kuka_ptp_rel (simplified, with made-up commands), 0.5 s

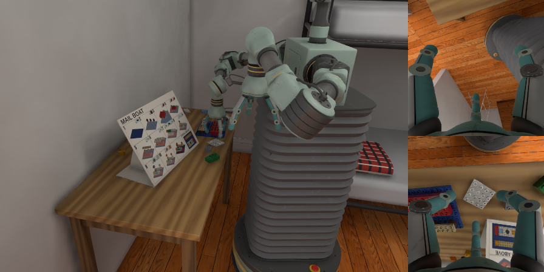R joints 71 46 -99 122 98 -97 65, 373 -210 66, -4 -4 -100, 73 68 -5, 83, tips 0 -50 146, 43 25 146, -43 25 147. L joints 86 63 -55 140 -124 145 -67, 300 287 343, 0 0 -100, 0 -100 0, 142, tips 0 82 147, 71 -41 147, -71 -41 147. Torso joints 340. Base. Camera 482 1143 714, -3 -90 -44, -100 2 2

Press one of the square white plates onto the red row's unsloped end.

R: PTP_REL {A1 -1.50, A2 0.13, A3 0.28, A4 -0.87, A5 -1.82, A6 1.20, A7 -1.22}
R: GRIP(83.8)
